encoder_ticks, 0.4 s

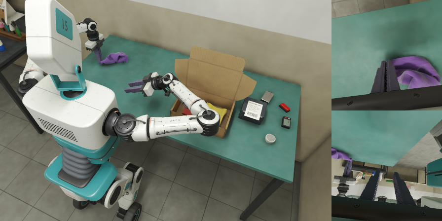R joints 101 67 -105 123 -34 42 -67, 355 -57 149, -7 88 -47, -100 -8 0, 36. L joints 99 38 -103 63 100 -86 -66, 587 312 40, 1 0 -100, 100 -1 1, 3. Torso joints 258. Base. Camera -360 -579 1018, 58 25 -77, 40 -91 1
3197,2811,852,3452,1659,2530,1284,36,3170,2481,874,2770,3180,1074,1292,3,258,0,0,2048

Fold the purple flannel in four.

3196,2811,852,3452,1659,2529,1284,36,3230,2478,871,2788,3202,1028,1318,3,259,0,0,2048
